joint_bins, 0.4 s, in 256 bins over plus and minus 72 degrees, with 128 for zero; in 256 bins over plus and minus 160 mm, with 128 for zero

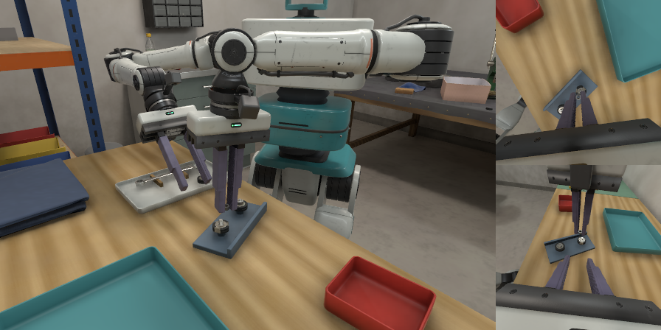R joints 67 69 -74 127 -99 43 0, 460 -126 874, 41 62 -67, 83 -55 0, 42. L joints 97 5 -92 69 -84 87 113, 519 -28 875, 4 -6 -100, 75 -66 7, 12. Torso joints 266. Base. Camera 964 186 1175, -85 -33 -42, -36 93 0

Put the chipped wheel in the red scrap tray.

131 112 128 122 114 135 146 84 123 174 133 188 118 97 138 18 125 128 128 128
